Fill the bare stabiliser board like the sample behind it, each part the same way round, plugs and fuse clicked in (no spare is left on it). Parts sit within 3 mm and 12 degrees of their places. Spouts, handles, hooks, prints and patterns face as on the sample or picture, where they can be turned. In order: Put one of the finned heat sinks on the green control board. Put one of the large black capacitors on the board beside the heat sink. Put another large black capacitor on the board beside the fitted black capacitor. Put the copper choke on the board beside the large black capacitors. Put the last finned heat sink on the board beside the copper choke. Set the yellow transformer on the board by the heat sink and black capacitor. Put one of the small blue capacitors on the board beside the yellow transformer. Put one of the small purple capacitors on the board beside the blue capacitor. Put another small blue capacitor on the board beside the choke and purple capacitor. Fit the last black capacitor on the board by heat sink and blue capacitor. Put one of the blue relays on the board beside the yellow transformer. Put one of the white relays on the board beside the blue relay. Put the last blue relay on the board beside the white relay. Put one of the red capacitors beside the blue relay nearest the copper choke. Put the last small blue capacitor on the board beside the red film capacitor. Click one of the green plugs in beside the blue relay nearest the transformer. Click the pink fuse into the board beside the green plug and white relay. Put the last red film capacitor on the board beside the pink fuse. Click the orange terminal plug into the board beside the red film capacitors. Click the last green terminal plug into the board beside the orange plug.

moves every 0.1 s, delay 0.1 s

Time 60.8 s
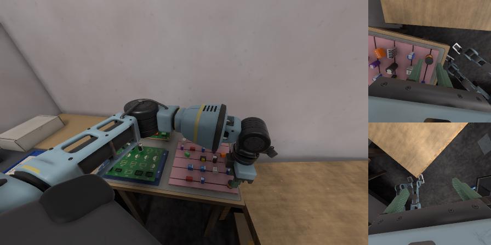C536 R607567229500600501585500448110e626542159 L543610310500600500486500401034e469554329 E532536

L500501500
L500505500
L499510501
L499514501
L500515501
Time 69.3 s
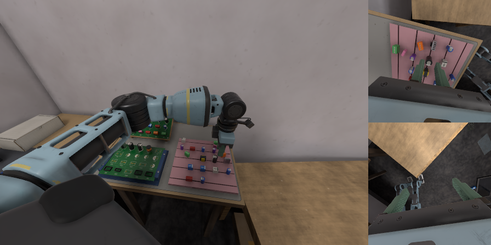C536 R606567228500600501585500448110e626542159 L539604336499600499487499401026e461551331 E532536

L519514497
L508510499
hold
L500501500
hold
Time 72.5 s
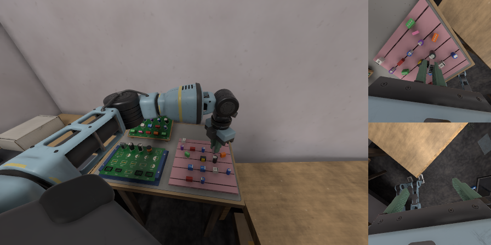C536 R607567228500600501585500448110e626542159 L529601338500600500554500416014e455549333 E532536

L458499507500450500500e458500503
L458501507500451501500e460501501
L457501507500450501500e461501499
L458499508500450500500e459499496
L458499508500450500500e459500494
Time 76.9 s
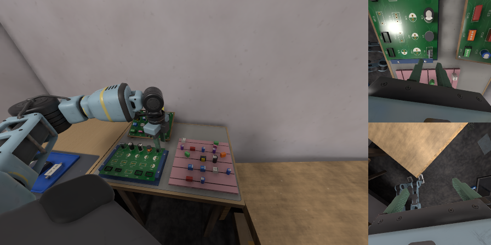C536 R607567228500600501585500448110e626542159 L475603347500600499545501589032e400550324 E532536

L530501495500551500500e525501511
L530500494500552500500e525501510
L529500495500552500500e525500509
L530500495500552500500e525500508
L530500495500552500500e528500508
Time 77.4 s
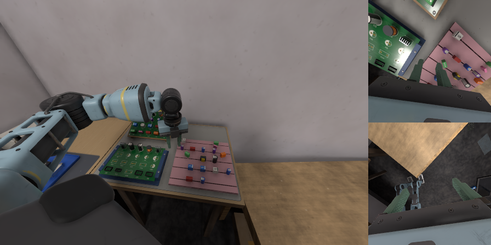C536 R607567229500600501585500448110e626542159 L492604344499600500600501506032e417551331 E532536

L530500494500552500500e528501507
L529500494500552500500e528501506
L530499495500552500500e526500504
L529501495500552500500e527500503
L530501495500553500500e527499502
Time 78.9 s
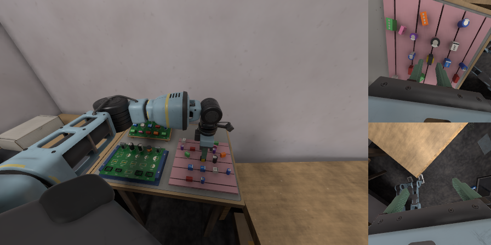C536 R607567229500600501585500448110e626542159 L521610339499600500486500401032e445554334 E532536

hold
L500501500
L500505499
L500510499
L500514499
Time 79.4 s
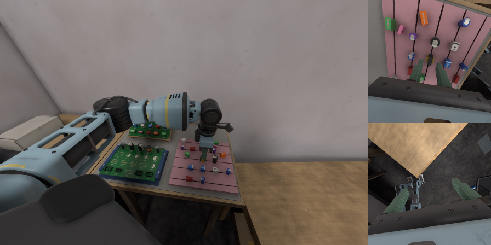C536 R607567229500600501585500448110e626542159 L521611339499600500486500401032e445555334 E532536

L500515500e500504500
L500514500
L500510500
L500506500
hold
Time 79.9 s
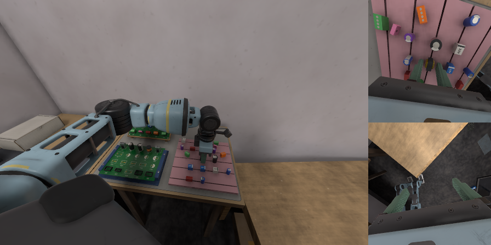C536 R607567228500600501585500448110e626542159 L521617339499600500486500401032e445557334 E532536

L500501500
L500501500500500500478
hold
L500500500
hold
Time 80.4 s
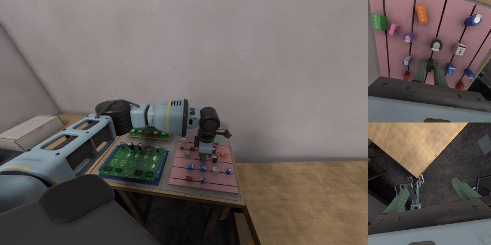C536 R607567228500600501585500448110e626542159 L521618339499600500487500401020e445557334 E532536

hold
hold
L500489500
L500478500
L497467500
L492463500
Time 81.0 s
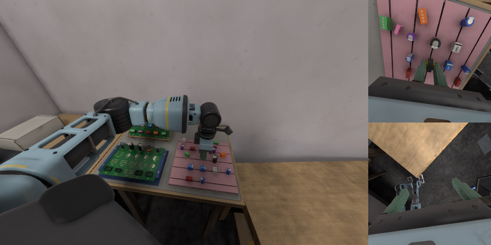C536 R607567228500600501585500448110e626542159 L521612338499600500486500401020e445555334 E532536

L479471501e479484501
L467484502
L456494503
L449498504
L447500504
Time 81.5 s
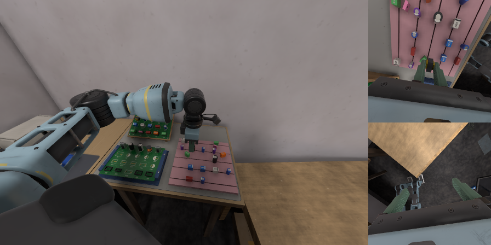C536 R607567229500600501585500448110e626542159 L502601340500600500486500401020e426550333 E532536

L447500504
L447500504e450497484
L447500503e452496481
L447500503e454498478
L447500503e456499475
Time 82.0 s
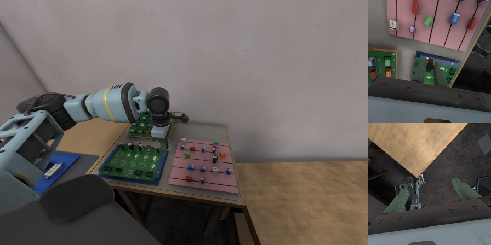C536 R607567228500600501585500448110e626542159 L476601341500600499486499401020e404549326 E532536

L446499504
L446500504
L447500503
L447500503
L447500503
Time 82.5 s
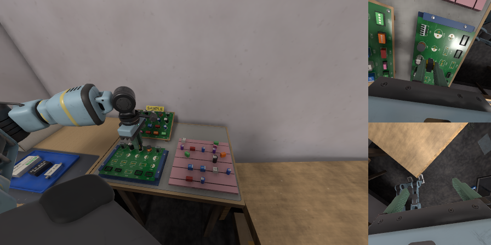C536 R607567228500600501585500448110e626542159 L448601342500600499486499401020e381549310 E532536

L449500503500500501500
L456500503
L465502502
L479511501
L490520501
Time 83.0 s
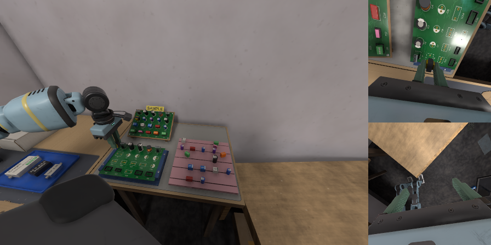C536 R607567228500600501585500448110e626542159 L425602344500600499486499401020e368548294 E532536

L497522501
L500519500
L501511500
hold
L500500500
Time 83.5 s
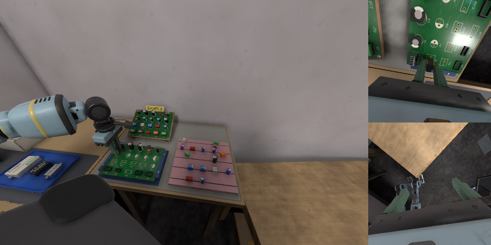C536 R607567228500600501585500448110e626542159 L424611344500600499487499401020e368548293 E532536

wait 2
L501501500
L502503499
L502504499
L501504500
L500504501
L500505500
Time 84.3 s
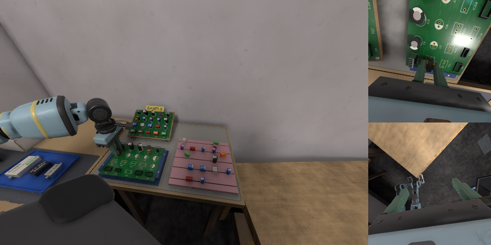C536 R607567228500600501585500448110e626542159 L425612343500600499487499401020e368548293 E532536

L500505500
L500504500
L500503500
hold
hold
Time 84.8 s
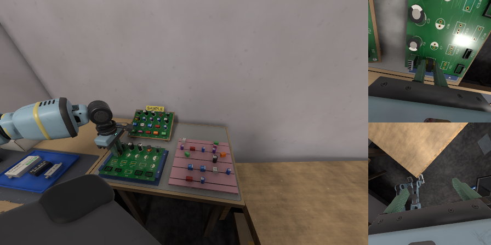C536 R607567228500600501585500448110e626542159 L425615344500600499487499401020e368548294 E532536

L500501500500500500510
L500501500500500500507
hold
hold
L500493500
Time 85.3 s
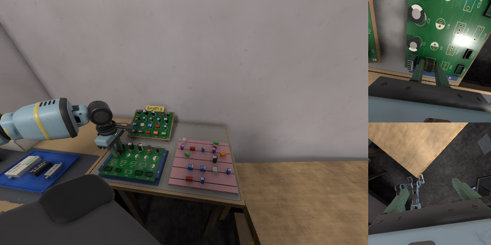C536 R607567228500600501585500448110e626542159 L425615344500600499487499401027e368548294 E532536

L500483500
L503475500
L508473500
L519479501
L532490503
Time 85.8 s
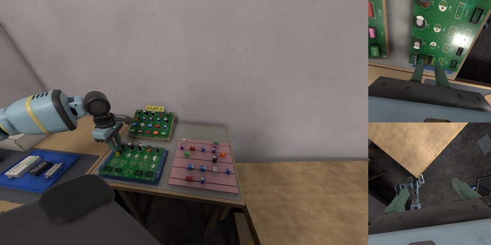C536 R607567228500600501585500448110e626542159 L427605344500600499487499401027e368548294 E532536

L543498504
L549500504
L551501504e530501535
L552501504e535499534
L552499504e537499532
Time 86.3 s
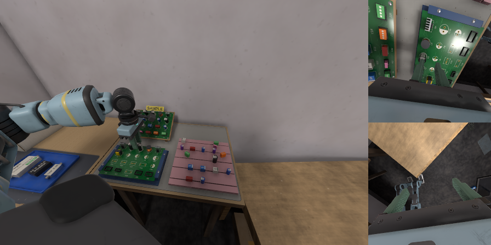C536 R607567228500600501585500448110e626542159 L451603346499600499486499401027e381550310 E532536

L551501503
L551500503500500499500
L551500503
L552500504
L552500504
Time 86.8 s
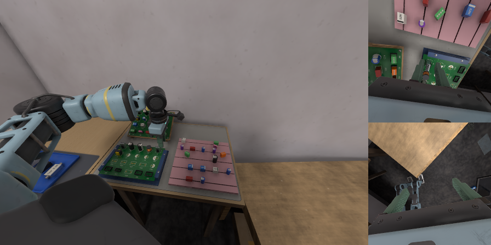C536 R607567228500600501585500448110e626542159 L478603348499600499486499401027e402550325 E532536

L551500503e548498516
L550500503e547497512
L551500504e548499509
L551501503e549501506
L548506503e546503503
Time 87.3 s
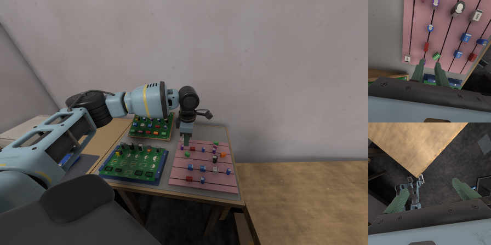C536 R607567229500600501585500448110e626542159 L505604350499600499486499401027e428550333 E532536

L542510503e541504500
L531514502
L518513501
L507511501
L502505501
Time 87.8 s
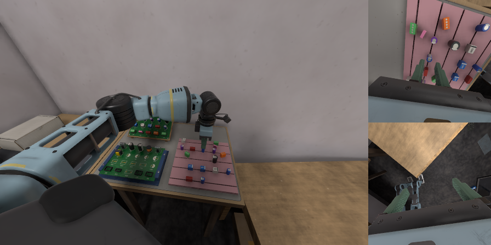C536 R607567229500600501585500448110e626542159 L522609351499600499486499401027e448553334 E532536

hold
hold
hold
L500504500
L500509500
L501513500
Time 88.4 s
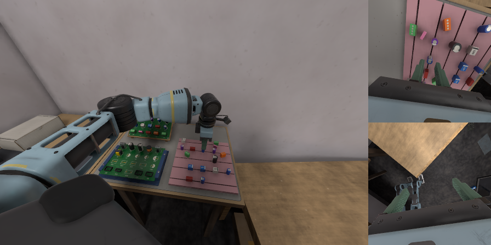C536 R607567229500600501585500448110e626542159 L523611352499600500486500401027e448554334 E532536

L501514500
L500512500
L500509500
L500505500
L500503499
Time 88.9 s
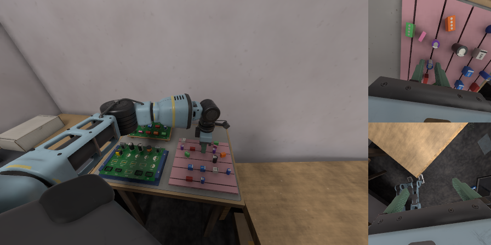C536 R607567229500600501585500448110e626542159 L523617352499600500486500401027e449557333 E532536

L500501500
L500501500500500500481
L500500500
hold
hold
hold
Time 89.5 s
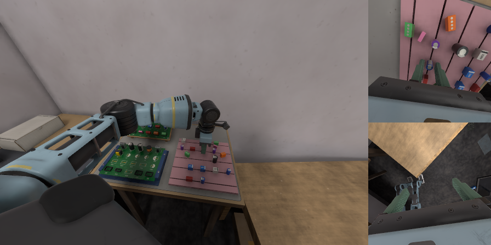C536 R607567229500600501585500448110e626542159 L523617352499600500486500401026e449557333 E532536

hold
hold
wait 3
L500490500
L499478500
L497467500
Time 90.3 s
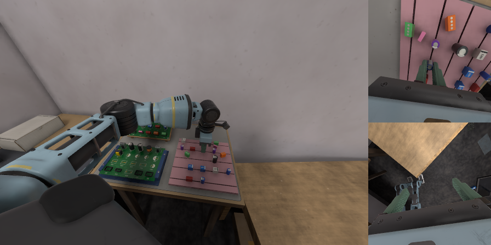C536 R607567229500600501585500448110e626542159 L523616351499600500486500401014e449557333 E532536

L492464499e491480502
L479471498
L466484497
L455493496
L449498496
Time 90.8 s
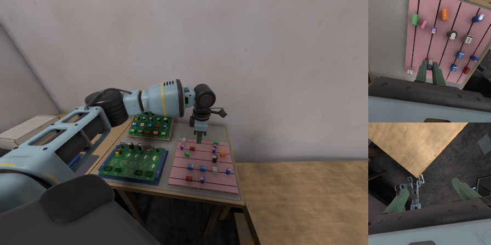C536 R607567228500600501585500448110e626542159 L514601350499600500486500401014e439549334 E532536

L446500495
L446500495e448498489
L446500495e448497485
L446500495
L446500495
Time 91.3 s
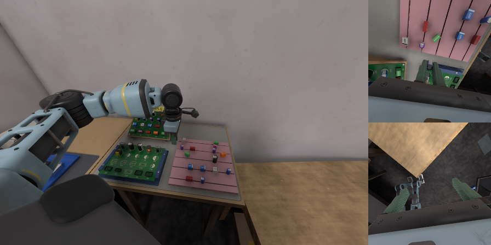C536 R607567228500600501585501448110e626542159 L486601348500600500486500401014e412549329 E532536

L446501495
L445500494
L446499494
L446499495
L448500495
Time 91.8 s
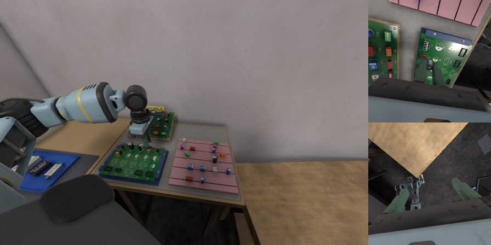C536 R607567229500600501585500448110e626542159 L457601344500600499486499401014e386549315 E532536

L455501496
L465503497
L479511498
L490520499
L497523500
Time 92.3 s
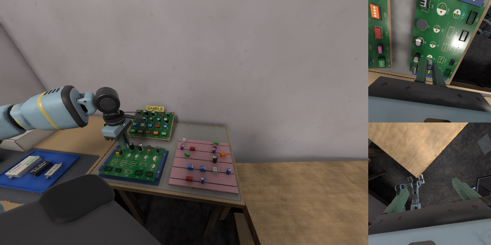C536 R607567229500600501585500448110e626542159 L437603342500600499486499401014e373549300 E532536

L499519501
L500511500
hold
L500500500
hold
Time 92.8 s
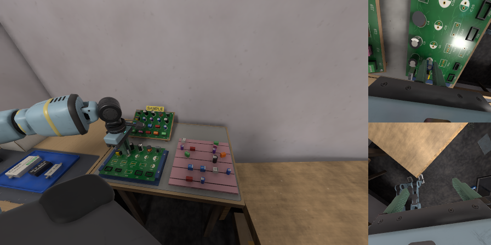C536 R607567229500600501585500448110e626542159 L436611342500600499486499401014e372549300 E532536

hold
L500501500
L499503500
L499504500
L500504500
L500505500
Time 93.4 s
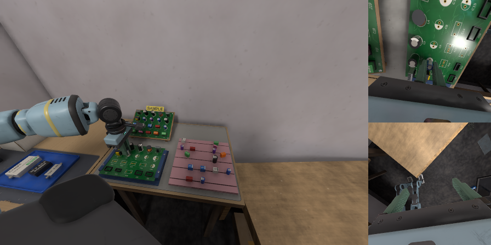C536 R607567229500600501585500448110e626542159 L435612342500600499487499401014e372549300 E532536

L500505500
L500505500
L500504500
hold
L500501500
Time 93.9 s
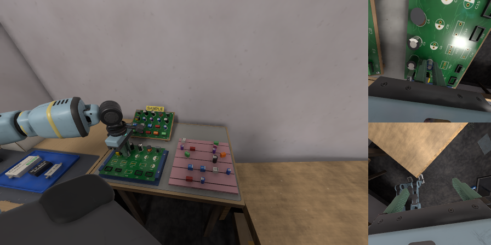C536 R607567229500600501585500448110e626542159 L435614342500600499487499401014e372550300 E532536

hold
hold
L500501500500500500510
L500501500500500500508
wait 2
L500494500
L500484500
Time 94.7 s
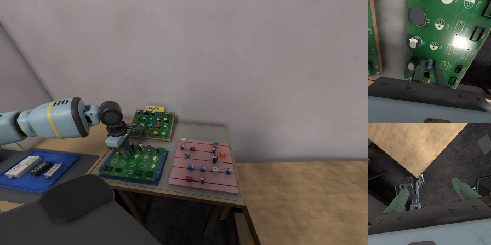C536 R607567229500600501585500448110e626542159 L435614342500600499487499401022e372550300 E532536

L503476500
L508474501
L518480504500500500504
L530491507
L540499508e527502531
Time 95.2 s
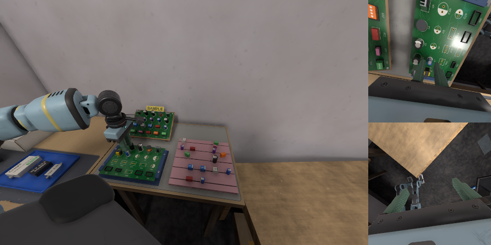C536 R607567229500600501585500448110e626542159 L439604343500600499486499401023e374549302 E532536

L546501509e533501533
L548499510e536500532
L548500510e538500530
L549501510
L549501510
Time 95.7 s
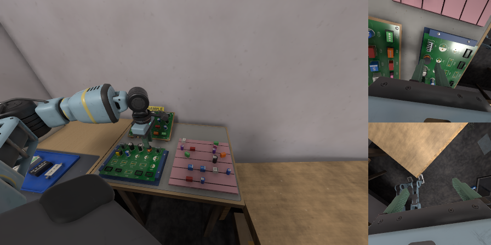C536 R607567229500600501585500448110e626542159 L462603348500600499486499401026e392550319 E532536

L549500509
L548501509
L545504509
L540510508
L530514506
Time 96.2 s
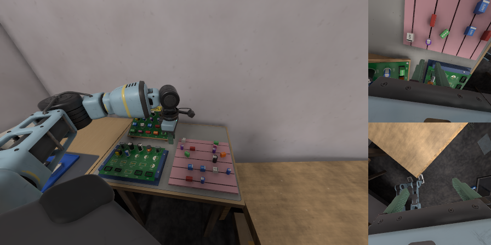C536 R606567228500600501585500448110e626542159 L490604354499600499486499401026e419551332 E532536

L517514503
L507509502
L502504501
hold
hold
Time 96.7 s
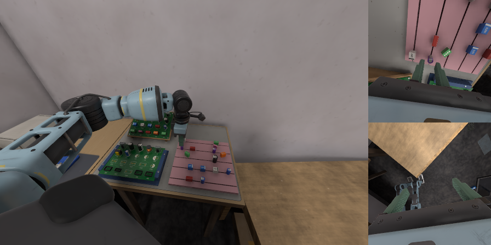C536 R607567228500600501585500448110e626542159 L497609355499600500486499401026e424553333 E532536

hold
L500504499
L501509498e501500500
L501514499
L500514500
L499513499
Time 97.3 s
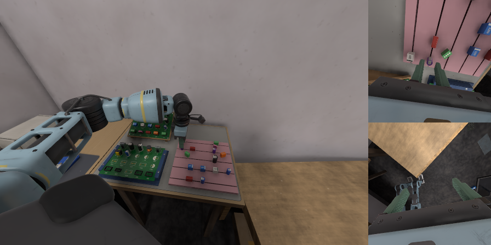C536 R607567229500600501585500448110e626542159 L497614355499600500486500401026e424555333 E532536

L500509500
L500506500
L500503500
L500501500
L500500500500500500481
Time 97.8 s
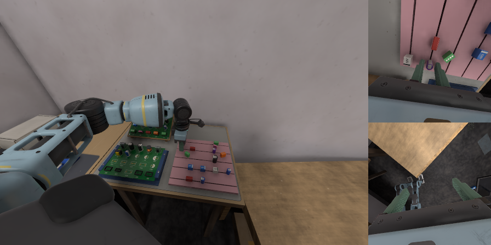C536 R607567228500600501585500448110e626542159 L497617355500600500486500401026e424556332 E532536

hold
L500500500
hold
hold
hold
hold
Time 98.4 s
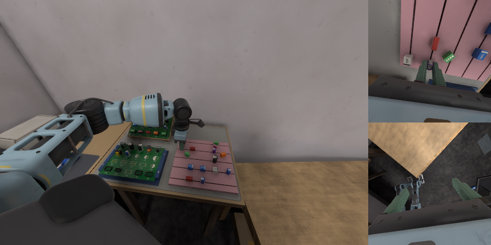C536 R607567228500600501585500448110e626542159 L497617355500600500486500401014e424556332 E532536

hold
L500490500
L500478500500499500500
L498467499500495500500
L493464498500489500500
L486471497500477500500e485486497
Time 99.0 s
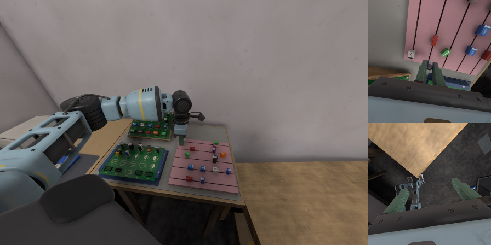C536 R607567228500600501585500448110e626542159 L496607354500600500491500400014e423553332 E532536

L480483495500465500500e482490496
L476493494500457500500e477497494
L474498493500454500500e474499492
L473500493500452500500e474499491
L472501493500451500500e474500490
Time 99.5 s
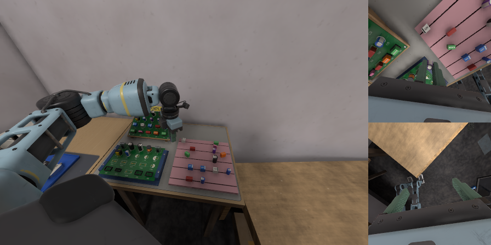C536 R607567229500600501585500448110e626542159 L483601351500600500565500424014e410549329 E532536

L472501493499451500500e474500489
L473500493499452500500
L473500492500451500500
L473500492500451500500
L473500493500452500500
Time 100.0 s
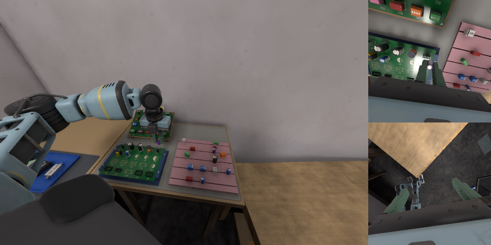C536 R607567229500600501585500448110e626542159 L470601347500600500600500495014e399549324 E532536

L473499493500452500500
L473500493499451500500
L472500492499451500500
L473500493500452500500
L474500493500454500500
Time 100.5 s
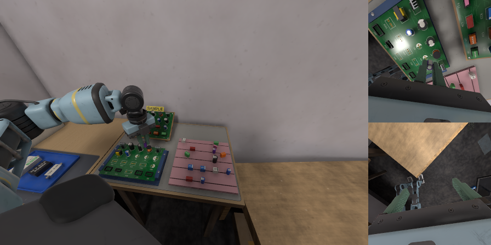C536 R607567229500600501585500448110e626542159 L456601343500600499566501575014e386550315 E532536

L478501494500460500500
L482502495500468500500
L489511498500480500500
L495520499500491500500
L499523500
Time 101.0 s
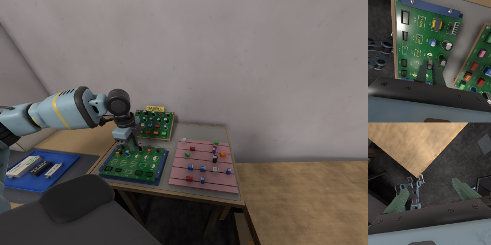C536 R607567229500600501585500448110e626542159 L447604341500600499515501599014e378550307 E532536

L500519500
L500511500
hold
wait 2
L500501500
L500503500
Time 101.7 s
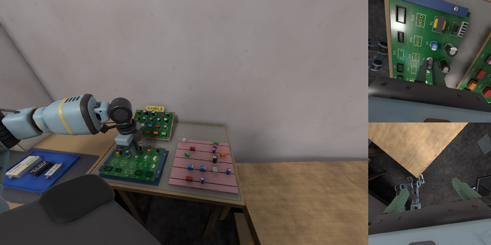C536 R607567229500600501585500448110e626542159 L446611341500600499514501599014e378551307 E532536

L500504500
L500504501
L500505500
L500505500
L500505500
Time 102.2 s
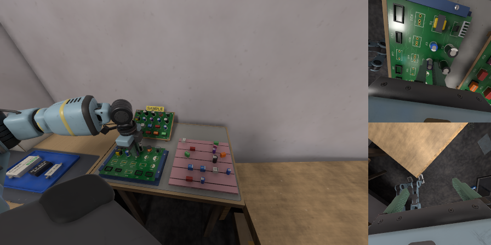C536 R607567229500600501585500448110e626542159 L446613341501600499514501599014e378551307 E532536

L500504500
hold
hold
L500501500500500500510
L500501500500500500508
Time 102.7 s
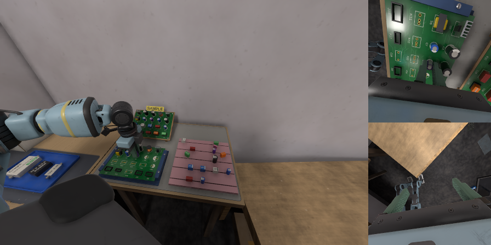C536 R607567229500600501585500448110e626542159 L446614341500600499514501599014e378551307 E532536

hold
hold
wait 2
L500489500
L501479500
L504474498500504500500
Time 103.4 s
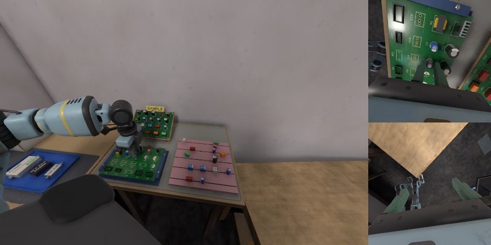C536 R607567229500600501585500448110e626542159 L446611341501600499514501599022e378551307 E532536

L509476496500511500505
L519485493500523500500
L527495490500534500500
L533500487500541500500
L537501486500545500500
